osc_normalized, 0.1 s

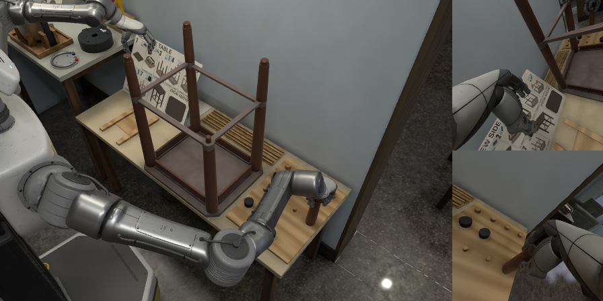R 750 -471 141, 0 0 -100, 100 2 0, 23, tips 15 30 134, 24 68 136, 6 70 136, -11 63 131. L 625 380 353, 0 0 -100, -88 48 0, 65, tips 12 -10 134, 25 -91 135, 7 -91 135, -12 -92 131. Base. Camera 37 -851 1218, 43 52 -74, 76 -65 0

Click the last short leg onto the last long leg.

[0.000, 0.000, 0.061, 0.000, 0.000, 0.000, 0.84, -0.005, -0.001, 0.006, 0.000, 0.000, 0.000, 0.000, 0.000, 0.000, 0.000, 0.000, 0.000, 0.000, 0.000, 0.000, 0.000, 0.000, 0.000, -0.26, 0.000, 0.000, 0.000, 0.000, 0.000, 0.000, 0.000, 0.000, 0.000, 0.000, 0.000, 0.000, 0.000, 0.000, 0.000]
